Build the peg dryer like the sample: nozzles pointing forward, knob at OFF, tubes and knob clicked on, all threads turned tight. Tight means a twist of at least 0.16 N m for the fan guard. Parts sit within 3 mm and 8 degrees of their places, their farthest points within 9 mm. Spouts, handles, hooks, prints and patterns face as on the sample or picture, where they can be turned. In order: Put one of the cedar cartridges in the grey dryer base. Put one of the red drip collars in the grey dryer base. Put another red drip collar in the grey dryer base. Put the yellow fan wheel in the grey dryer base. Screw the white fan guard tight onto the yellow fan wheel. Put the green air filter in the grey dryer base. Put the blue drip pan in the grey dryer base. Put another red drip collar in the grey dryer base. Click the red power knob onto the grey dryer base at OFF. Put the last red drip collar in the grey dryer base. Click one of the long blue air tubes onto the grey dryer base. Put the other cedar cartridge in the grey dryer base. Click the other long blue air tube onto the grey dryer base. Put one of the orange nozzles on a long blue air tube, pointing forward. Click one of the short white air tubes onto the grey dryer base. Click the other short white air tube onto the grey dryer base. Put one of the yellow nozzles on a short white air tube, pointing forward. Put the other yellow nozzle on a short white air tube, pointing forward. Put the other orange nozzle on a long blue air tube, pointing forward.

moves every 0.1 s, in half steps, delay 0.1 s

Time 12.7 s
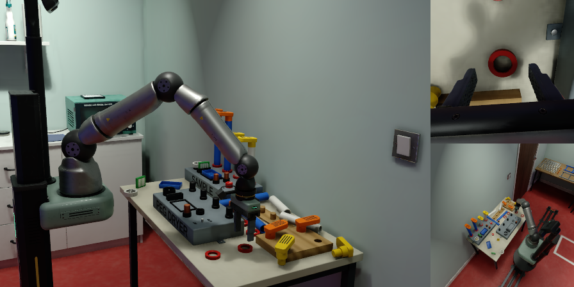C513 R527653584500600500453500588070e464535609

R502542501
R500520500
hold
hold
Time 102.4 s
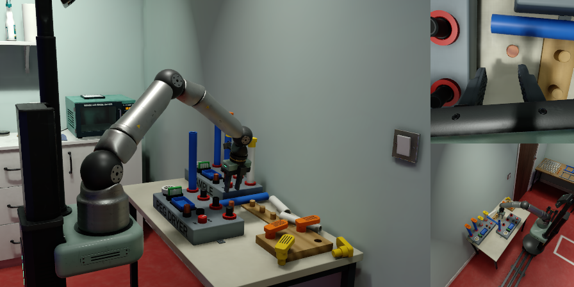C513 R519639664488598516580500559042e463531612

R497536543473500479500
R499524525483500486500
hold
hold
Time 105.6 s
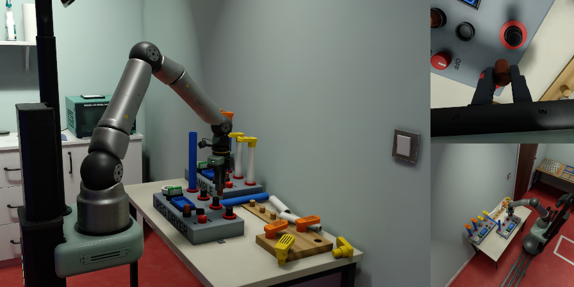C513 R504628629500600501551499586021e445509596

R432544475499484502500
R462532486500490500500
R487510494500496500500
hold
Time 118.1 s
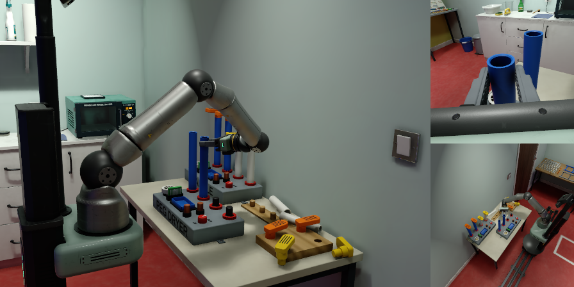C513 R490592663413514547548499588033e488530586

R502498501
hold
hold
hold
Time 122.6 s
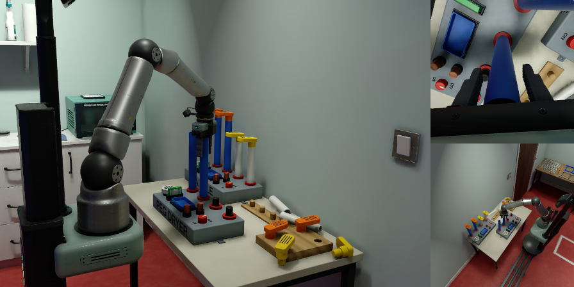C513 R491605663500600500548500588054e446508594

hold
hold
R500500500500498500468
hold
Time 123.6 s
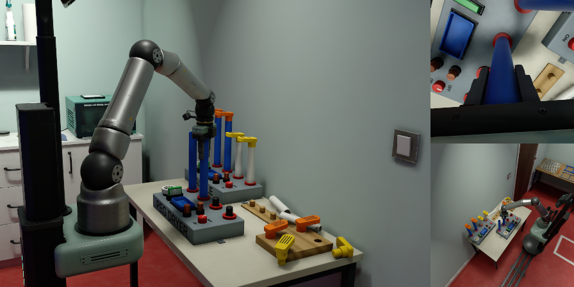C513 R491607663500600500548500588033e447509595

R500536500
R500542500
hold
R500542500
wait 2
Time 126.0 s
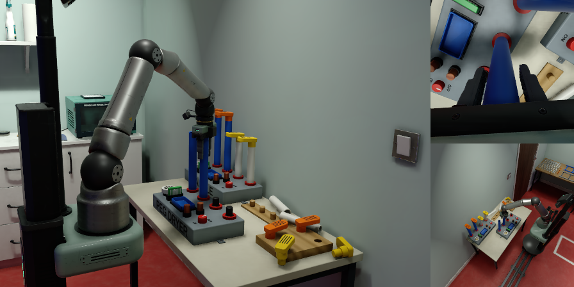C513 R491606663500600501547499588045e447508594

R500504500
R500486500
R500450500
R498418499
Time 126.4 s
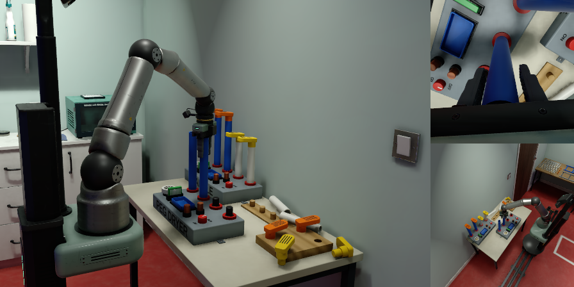C513 R491603663500600500548500588045e446508594

R498398499
R516410490500496500500
R547448471500488500500
R574492456499482502512
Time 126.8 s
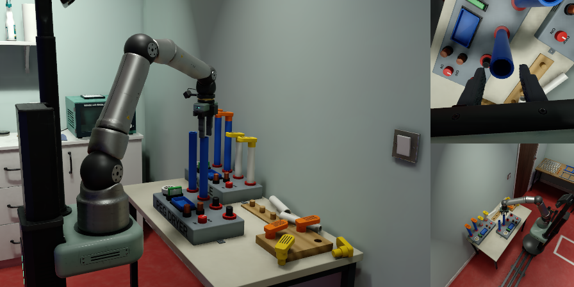C513 R494584661500600501545499589045e444504588

R585526449499480502500
R585544449500480500500
R583552448501480498500
R583554448500480500500
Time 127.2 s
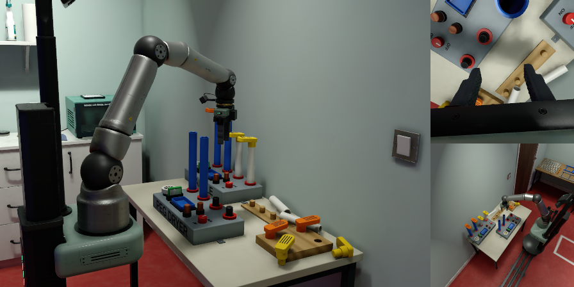C513 R512590650500600500531500595057e452506586

R583554448498478499500
R583554450498478499500
R583554450501480498500
R583554448501480498500
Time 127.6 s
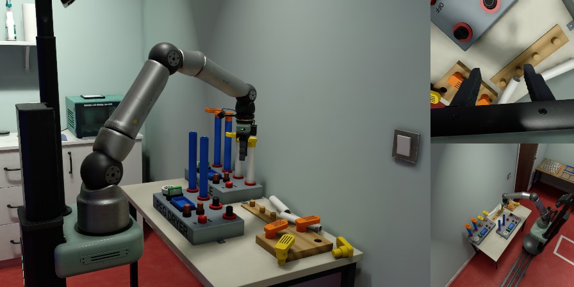C513 R530602639499600500515500599057e463510587

R583552448500480500500
R583552450500480500500
R583554448501478498500
R583554450501478498500
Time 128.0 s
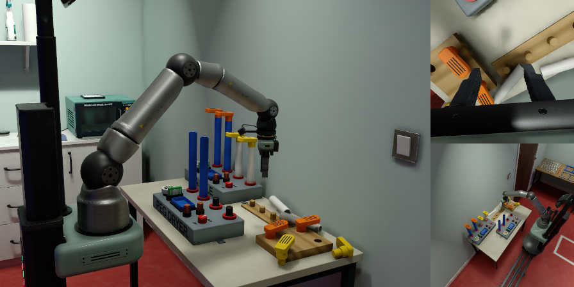C513 R548614628500600500500500600057e476518585

R583554450500480500500
R581556450500480500500
R578558451500480500500
R573562456501480498500
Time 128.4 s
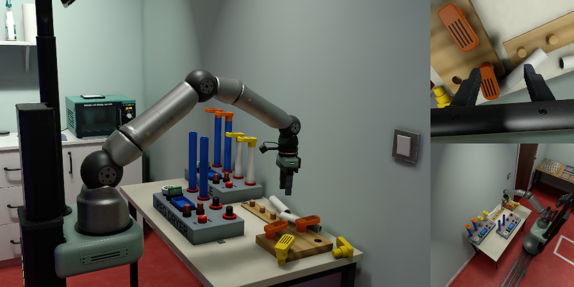C513 R566626617499600500483500599057e490529582

R563568461501480498500
R544556474500486500500
R521528488500494500500
hold
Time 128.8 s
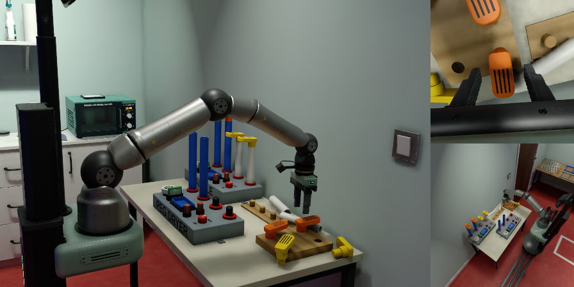C513 R578639610499600500471500596057e501543579

hold
hold
hold
hold
R500502500
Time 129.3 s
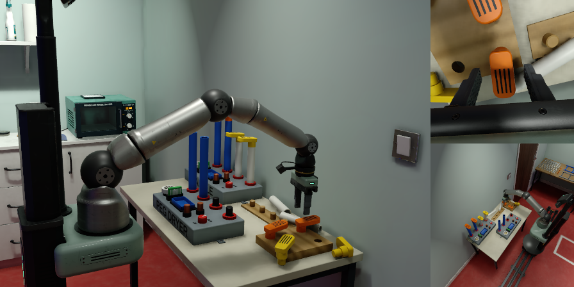C513 R578638610500600500471500596057e501543579

hold
R500502500
hold
hold
R508534502500498500500
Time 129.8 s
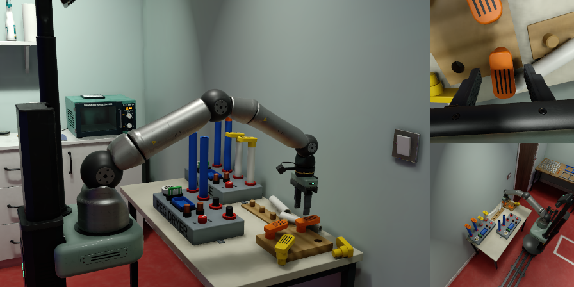C513 R578639610500600500471500596057e501544579

R514564502500496500500
R510566501500496500500
R504542501
R500520500
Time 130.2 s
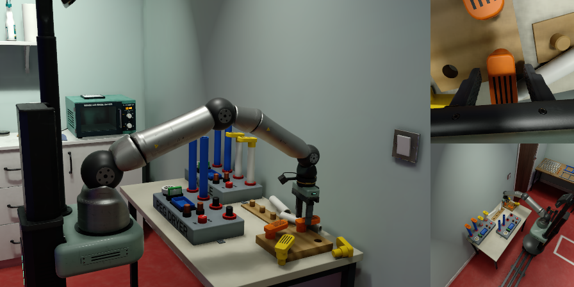C513 R580650610500600500469500595057e505552580

hold
hold
R500500500500500500470
hold
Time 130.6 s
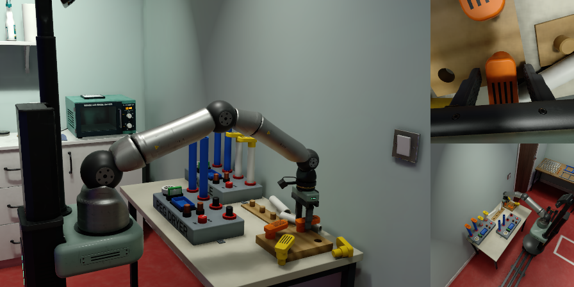C513 R580651610500600500469500595057e505552580

hold
hold
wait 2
R500462500500498500500
R500424500500494500500
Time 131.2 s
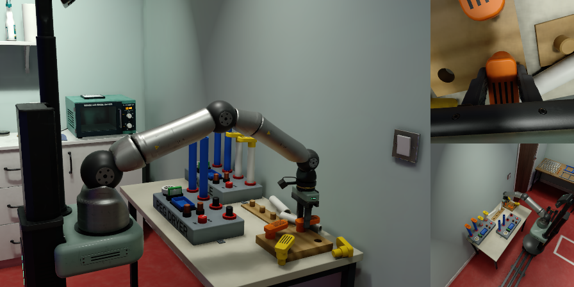C513 R580651610500600500469500595037e505552580

R500398500500482500500
R500394500500470500500
R495390503500464500500
R490390505500464500500
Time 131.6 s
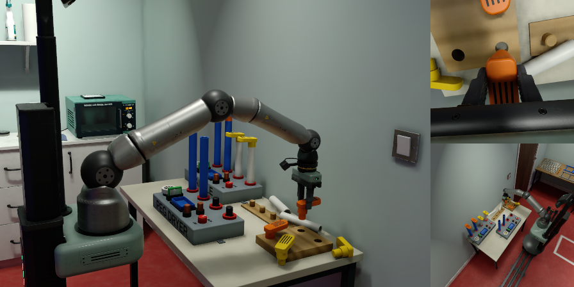C513 R580632610500600500457500590037e501542577

R479392512500464500500
R465398518500464500500
R449408530500462500500
R436420539500462500500
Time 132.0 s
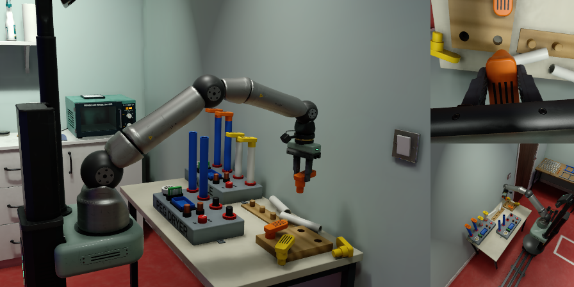C513 R574605613500600501431500572037e492528575

R426436544497464501500
R416446547499464502500
R413456550500464500500
R411462550500464500500
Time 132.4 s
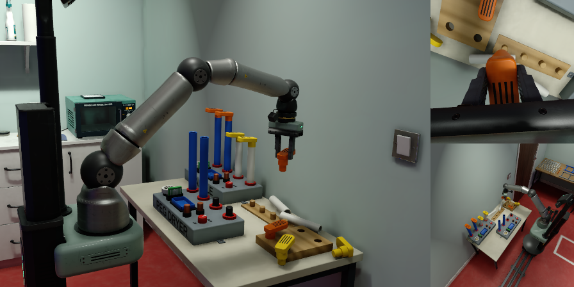C513 R559593622500600500415500553037e483519575

R408466553499464502500
R408464553499464502500
R408464553500464500500
R410464552500464500500
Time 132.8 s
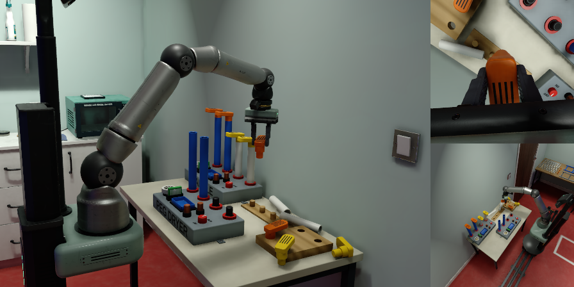C513 R539585633500600500404500528037e472510575

R409464551500464500500
R408464553500464500500
R408464553500464500500
R411468552499464502500
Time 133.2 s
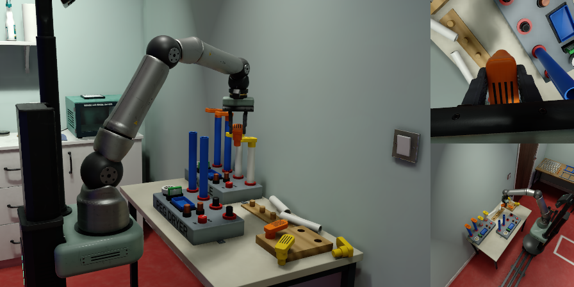C513 R517576646501600500400501497037e460504576

R408468553499464502500
R408474553500464500500
R416488549500466500500
R429504541500462500500
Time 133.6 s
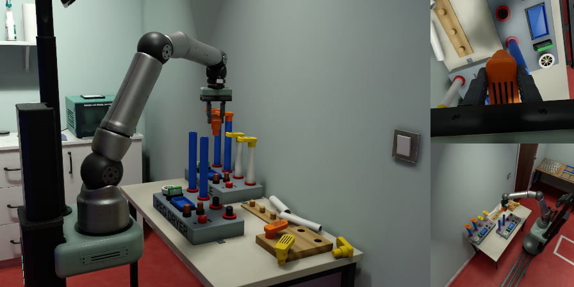C513 R499570656501600500404501473037e455503577

R459508525500436500500
R487502508500408500500
R503500499499396502500
R503500499499394502500
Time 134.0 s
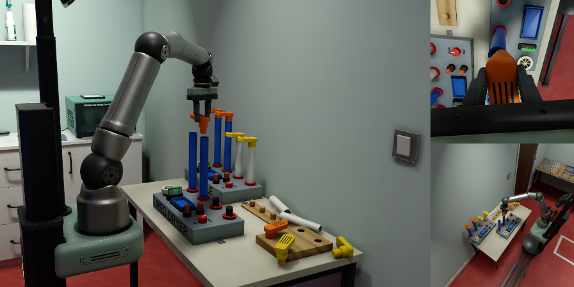C513 R489571662501600500428501431037e455503579

R500500500500394500500
R500500500500392500500
R500500500500392500500
R500500500500400500500
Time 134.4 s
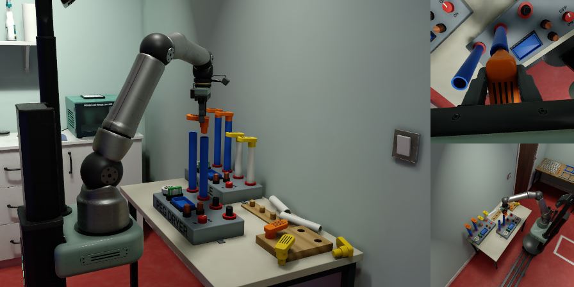C513 R489571662500600500511500401037e459504577

R500500500500438500500
hold
R500500500500498500500
R500500500500500500500
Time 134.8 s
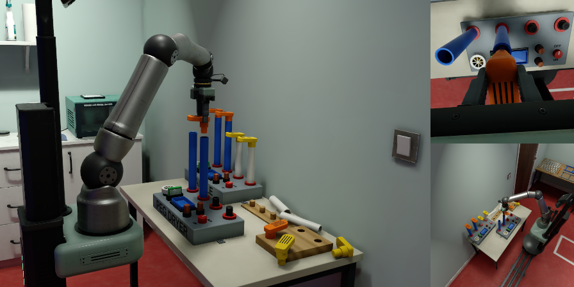C513 R489571662500600500547500412037e461505576

R500502500
R502516501
R503528499
R503534499500498500500
R500532500
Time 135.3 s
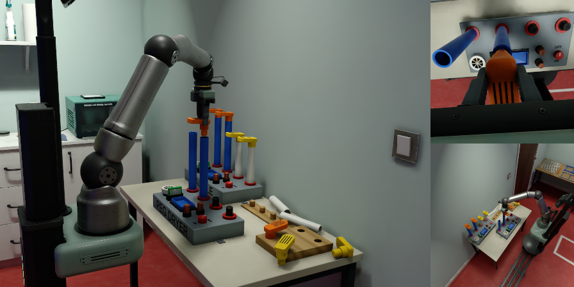C513 R489574662500600500547500412037e461505576

R500534500500500500500
R500540500
R500532500
hold
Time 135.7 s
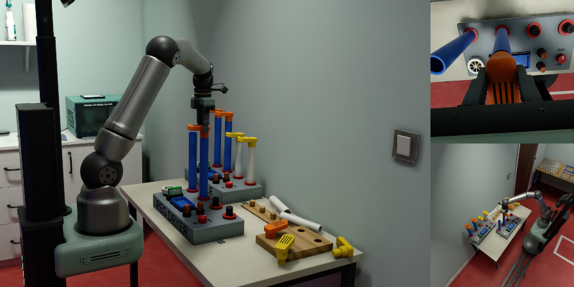C513 R490581662501600500548500412037e463506577

hold
R500508500
R500502500500500500511
R500500500
hold
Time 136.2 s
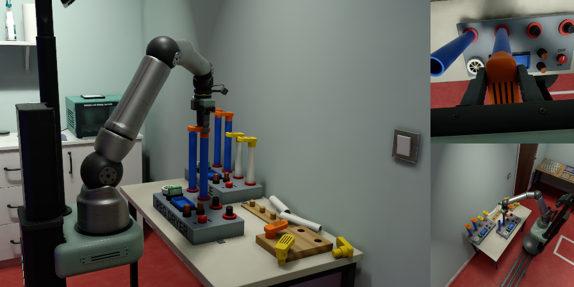C513 R490581662501600500548500412048e463506577

hold
R500494500
R501466498500502500500
R507436492498506499500
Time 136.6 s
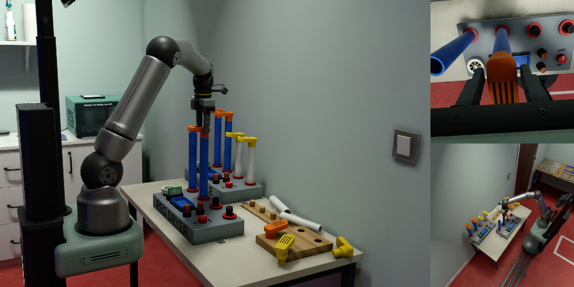C513 R490580662501600500547500412048e462506577

R532432472497514497500
R559446451497522495506
R574464437497524495500
R578476432497524495500
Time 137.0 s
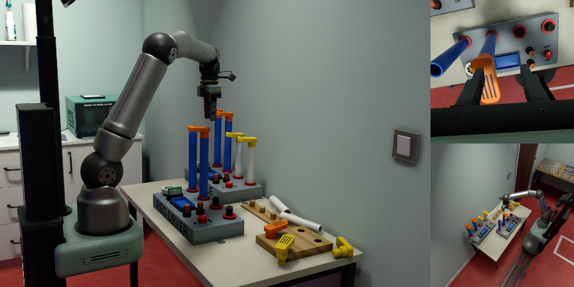C513 R499567654503600498536497407054e460503573

R582490433495524494500
R584498434495526494500
R586512441498526493500
R588528448498524493500
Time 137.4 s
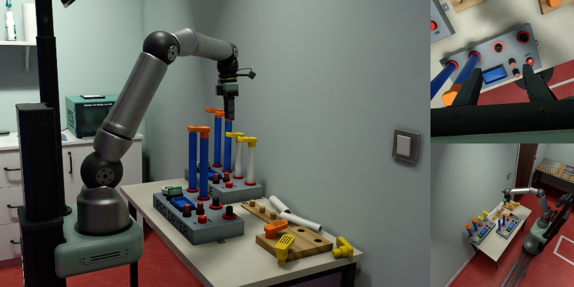C513 R519565638507600495515494401054e463503567

R585546462498524493500
R582560473498524493500
R574570485499524491500
R569578494499524491500
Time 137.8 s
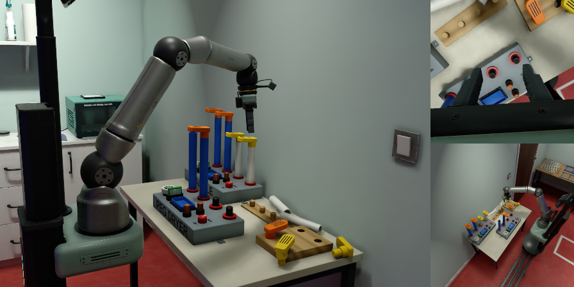C513 R535576632510599492499492400054e469506568

R562584503499524491500
R561588506499524491500
R558588508500524492500
R558588508500524492500
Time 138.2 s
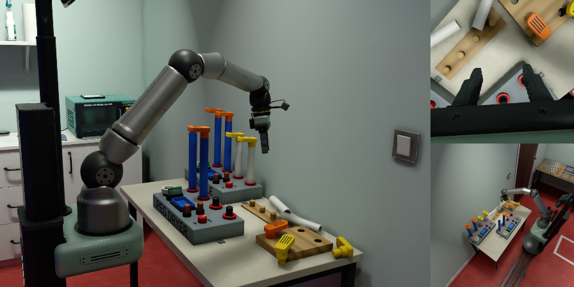C513 R549594632514598489480492402054e479515574

R559586506500524492500
R558586508501524490500
R559588506501524490500
R556588507501524490500
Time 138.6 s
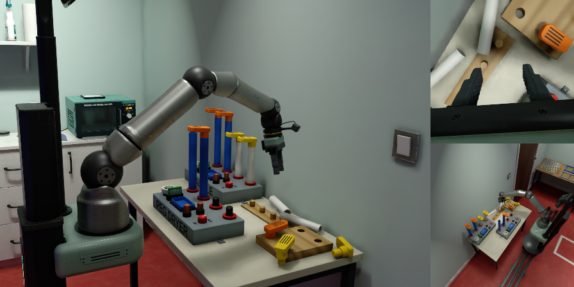C513 R562614634518597486461494408054e488527581

R557588505501524490500
R555586505501524490500
R547586502501522490500
R538576499500518492500
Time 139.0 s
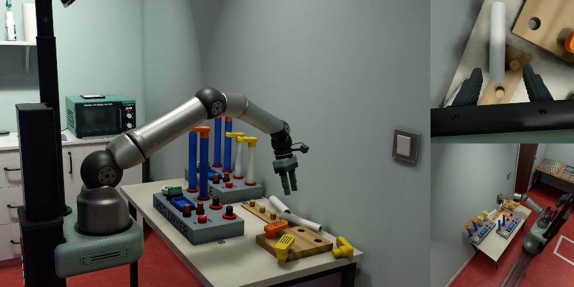C513 R574633635522596483445498417054e496543588

R521544498502510494500
R509514499
hold
R500498500500500500500
